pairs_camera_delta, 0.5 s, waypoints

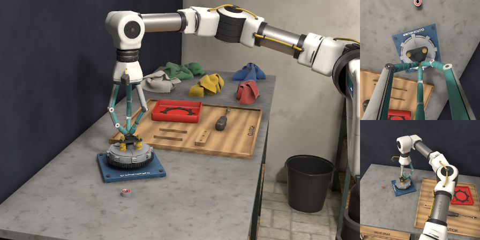R -147 29 1406, -2 94 34, -88 -18 44, 6, tips 0 -9 199, 9 4 200, -8 5 200. Base. Camera 609, 2 -94 -34

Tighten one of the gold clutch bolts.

position x=+0 y=+1 z=+0 rotation rx=-1.7 ry=+67.6 rz=+24.2 grip=-6 thumb thumb_x=+0 thumb_y=+8 thumb_z=-4 index index_x=-13 index_y=-6 index_z=-6 middle middle_x=+12 middle_y=-8 middle_z=-6 | base forward=+0 left=+0 turn_left=+0.0
